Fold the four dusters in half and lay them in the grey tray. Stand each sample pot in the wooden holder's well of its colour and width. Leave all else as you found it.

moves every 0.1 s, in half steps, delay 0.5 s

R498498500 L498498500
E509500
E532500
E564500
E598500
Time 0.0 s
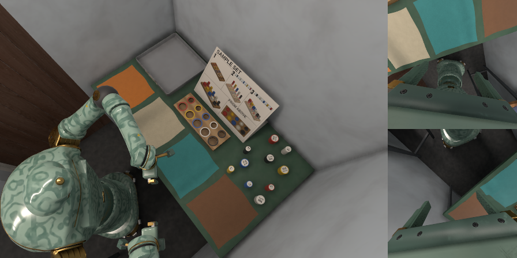C570 R462731225501600500489500599110e437700161 L456732292499600500511500401110e416688351

E624501
E639501
E640501
E627500
E602500
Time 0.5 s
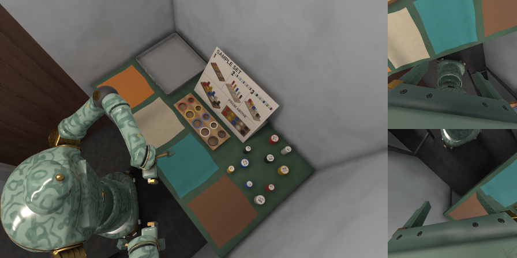C570 R462731225501600500489500599110e437700161 L456732292499600500511500401110e416688351

E567500
hold
hold
hold
hold
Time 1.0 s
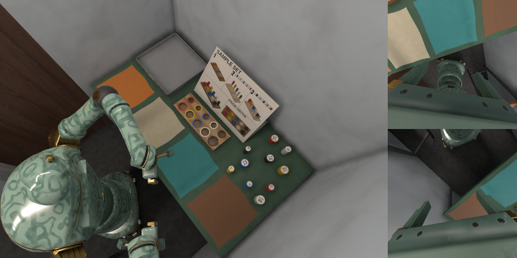C570 R462731225501600500489500599110e437700161 L456732292499600500511500401110e416688351

hold
hold
hold
B501501505
B502502516
B504503530
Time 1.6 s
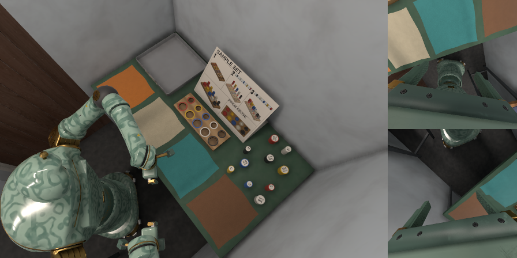C570 R462731225501600500489500599110e437700161 L456732292499600500511500401110e416688351

B507505544
B509506556
B510507565
B510508570
B510509574
B510509574
L498500500 B510508570
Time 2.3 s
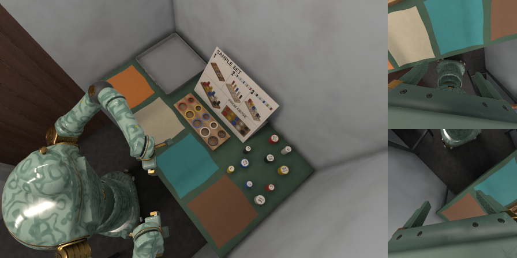C570 R467731243501600500476500597110e451700176 L453732309499600500523500403110e406688363

B510507564
B509506555
B507505544
B504504530
B502502516
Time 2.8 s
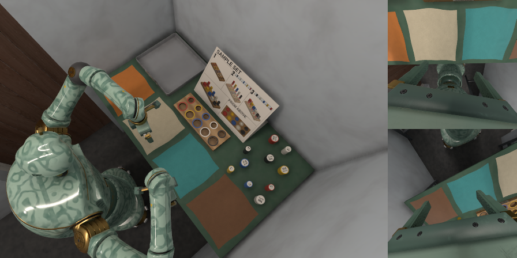C570 R471731284501600500452501588110e473700215 L440732344499600500548500412110e380688383

hold
hold
hold
hold
hold
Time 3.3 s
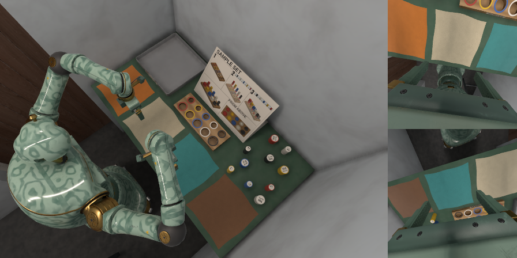C570 R469731305501600500440501580110e480700238 L430732360499600500560500420110e364688391

hold
hold
L498500500
R498500500
Re500496498 L500500500e503504505
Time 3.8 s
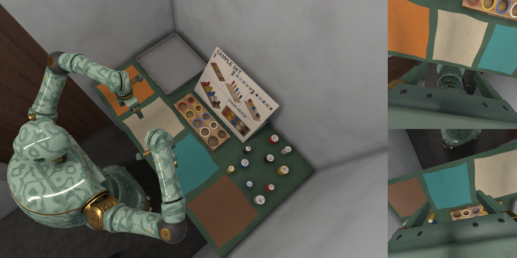C570 R469731305501600500440500580110e480700238 L430732360499600500560500420110e364688390

R500500500 L500500500e503502505
Re499488496 Le500494502
Re497488495 Le500492500
Re497486493 L500500500e498490500
R498502498e497486493 Le498490500
Re497482493 Le498486500
Re497480493 Le498486500
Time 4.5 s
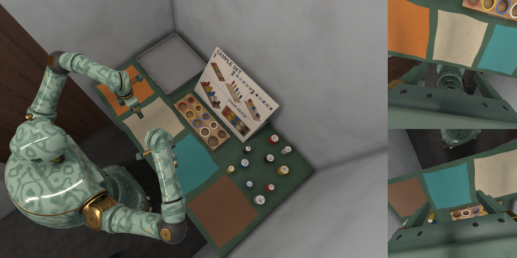C570 R469731306501600500440500580110e480699237 L430732360499600500560500420110e365688391

Re495476493 Le498484500
Re495476493 Le498484498
Re495476495 L500502500e496484497
Re495476495 Le496484497
Re495476495 L498500500e499484496
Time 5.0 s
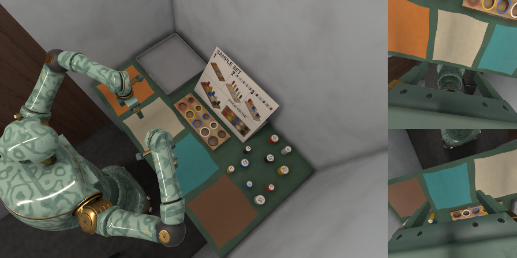C570 R469731305501600500439500580110e479694236 L430732360499600500560500420110e364684391

Re495476495 Le497482495
R498500498e495478495 Le498486498
Re495478495 Le499484496
Re495478495 Le497486493
Re494478497 Le497486493
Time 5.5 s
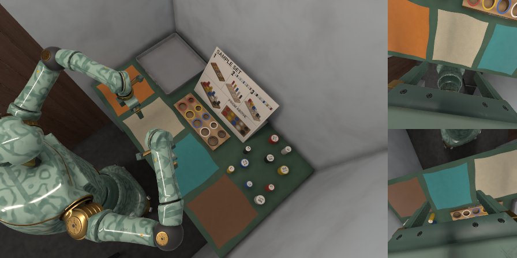C570 R469731306501600500439500580110e478688234 L430732360499600500560500420110e363680390

Re494476497 Le499484494
R498498498e494474499 L498498500e499484494
Re496478499 Le499486494
Re496484499 Le499488496
R498498500e498488500 Le501492496
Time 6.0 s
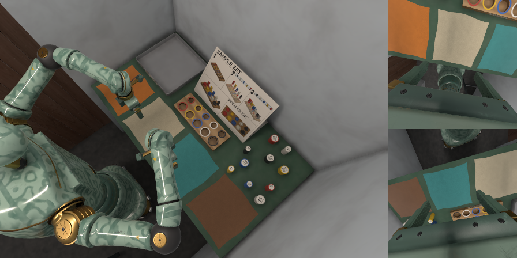C570 R469731305500600500439500580110e476682233 L430732360499600500560500420110e363676389

Re498490500 Le501494496
L498496500
hold
hold
hold
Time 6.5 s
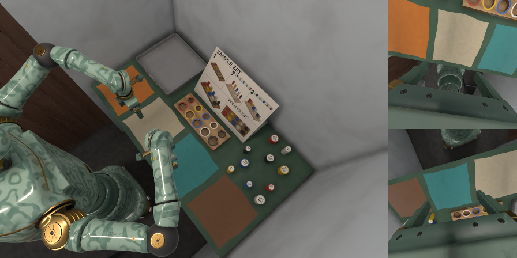C570 R469731305500600500439500580110e475677233 L430733360499600499560500420110e362672388

R500496500
hold
hold
hold
L503500496
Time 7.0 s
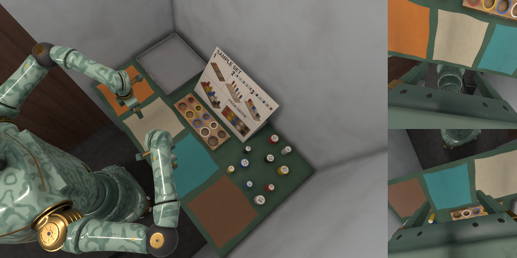C570 R469731305500600500439500580110e475676232 L430732360499600499560500420110e362672387

L508502491502500498500e505508497
L515504482503500494500e509526497
L523506472502500490500e513540496
L533510465501500486500e518556493
L541508463499496482500e520570489
L545502463498488477500e519584485
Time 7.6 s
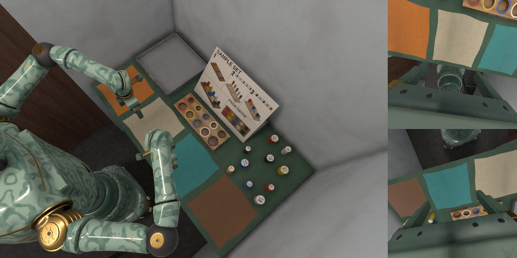C570 R469731306501600500439500580110e475676232 L430733359500600500560500420110e363672387

L550498468495480471500e516594480
L552496483492470468500e511602474
L547496500489460470500e506610467
L538498523485448471500e499612459
L526508549482436474500e490612455
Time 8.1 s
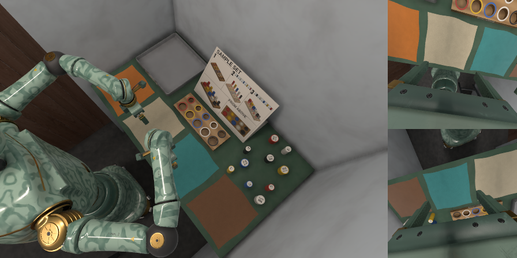C570 R469731305501600500439500580110e475676233 L438734352512599500561493421110e368688384

L507526572481428480500e483608448
L486546591482422489500e475602445
L462564599482420497500e470592442
L440580597483422503500e468582441
L425588588484426509500e467572445
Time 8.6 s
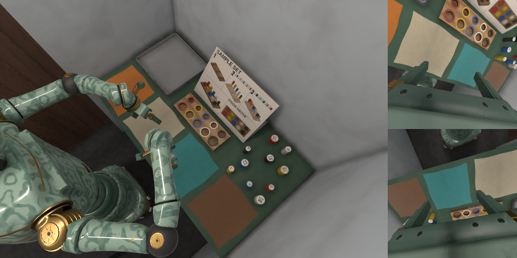C570 R469731305500600500439500580110e475676232 L451733351537593499580467450110e369717375

L417588574487434514500e468558450
L417582556491444517500e473546457
L428566540493456515500e478534465
L447546525496470511500e484522475
L469522513499484506500
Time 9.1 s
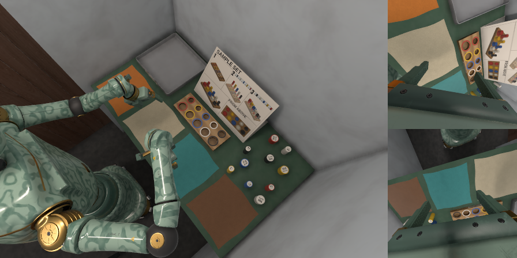C570 R469731305500600500439500580110e475676232 L443749376538592511590460520110e361740360

L489506502
hold
hold
hold
hold
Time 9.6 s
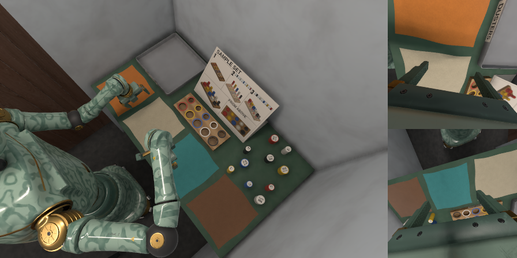C570 R469731305501600500439500580110e475676232 L425767388521597515577474559110e356748352

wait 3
R498498500
R496500501
R489504504501502504500
R482508509503504509500e501504506
R473512513504506513500e501502508
R464514520505506519500e502510513
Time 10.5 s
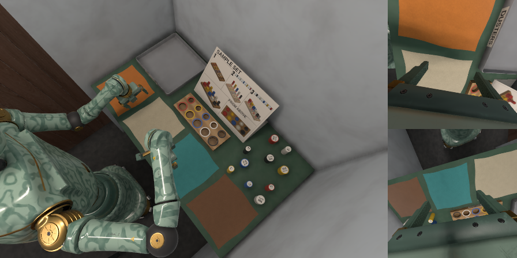C570 R469731305501600500439500580110e475676233 L425767388521597516577474559110e355748352

R453518524506510523500e502514511 L498498500
R446520529507514528500e502514511
R435518533508516532500e502516513
R426516537507520538500e503526519
R419512542506524544500e502530521
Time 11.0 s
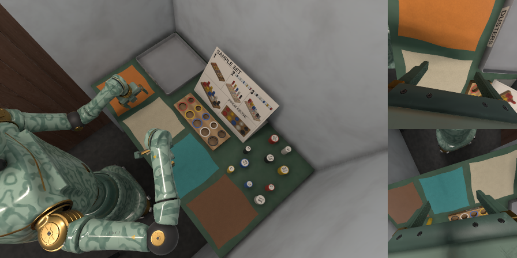C570 R462734309489599503444491582110e475677234 L425767388521597516577474559110e355748352

R416506548505530550500e501530518
R413498553502536555500e500532522
R410492557498540558500e498536520
R413488564493546564500e498542522
R420480571489552569500e496544522
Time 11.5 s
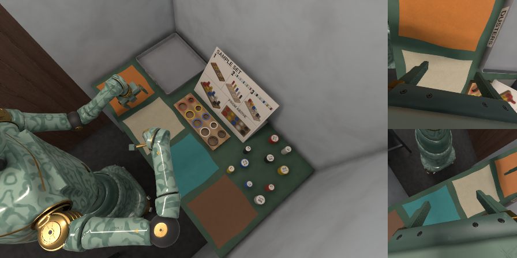C570 R445738318462592512463473589110e476682239 L425767388521597516577474559110e356749352

R432478575483556574500e494550521
R447474580476560577500e492550521
R465478583467564581500e488556520
R482488586458566584500e487558518
R499504585452568585500e483560517
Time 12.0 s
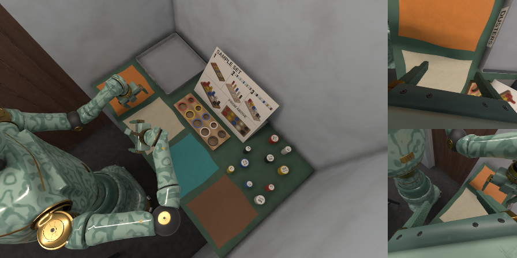C570 R422736334427561531517471594110e475692246 L425767388521597516577474559110e355748352

R513528584445570590500e481564517
R527550576439572591500e477564514
R535574567433572589500
R541592556429574587500
R543604542428574581500
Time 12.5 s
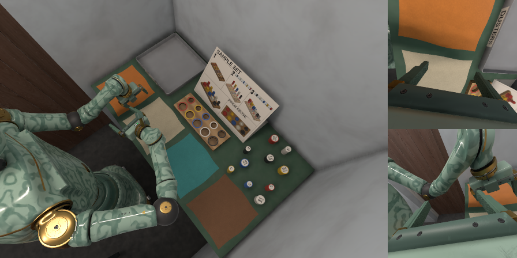C570 R414733358428517567567543561110e472706252 L425767388521597516577474559110e355748352

R544600528433570567500e469550515
R544584514442564552500e471544513
R546568504448560541500e473536513
R549546499454556530500e475528516
R550528493458552521500e478522518
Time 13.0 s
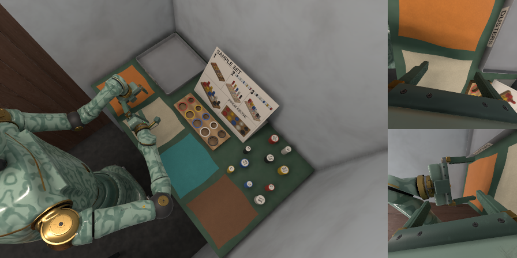C570 R424755374468527591520596479110e465721256 L425767388521597516577474559110e355748352

R550518485461548515500e480520519
R547512478463544512500e481518517
R542506471466540510500e483514517
R537504464468536510500e483512515
R531500461468532508500e483512515
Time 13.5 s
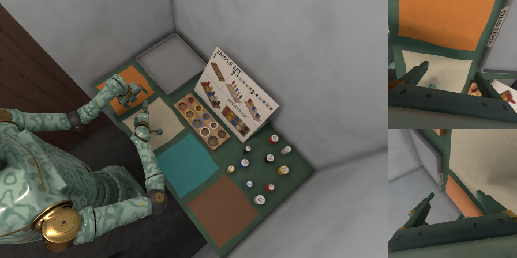C570 R436768375497558582473578444110e458730260 L425767388521597516577474559110e355748352

R528500460470528507500e483510515
R524498460472526507500e483510513
R522494459473524505500e485510514
R518492458475520504500e486510512
R517492460477516502500e488508510
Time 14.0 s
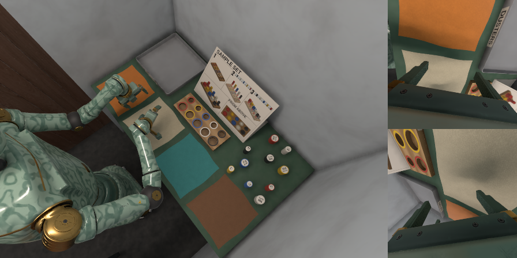C570 R446770367514581557445555437110e454734264 L425767388521597516577474559110e355748352

R517490464479514502500e488506510
R514492468482512501500e488506508
R513492472486508501500e491506506
R513492476488508500500e491506506
R510492479490506500500e493504507
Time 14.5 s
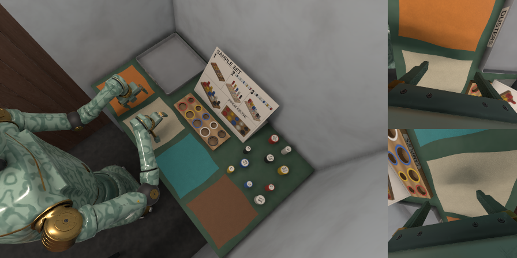C570 R452770356519592534430537439110e450736267 L425767388521597516577474559110e355748352

R507494483492504499500e493502505
R506496487492504499500e495502503
R504496491e497502504
R503498494e498502502
R501498496498500500500
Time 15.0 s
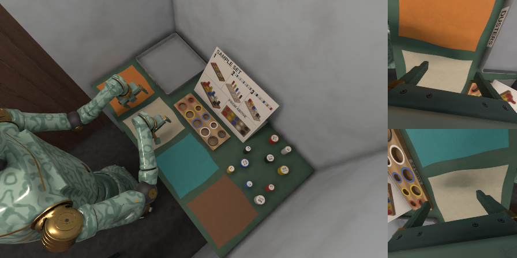C570 R455768349520596520424528441110e448738269 L425767388521597516577474559110e355748352

hold
hold
hold
R500500500 E495501
E475506
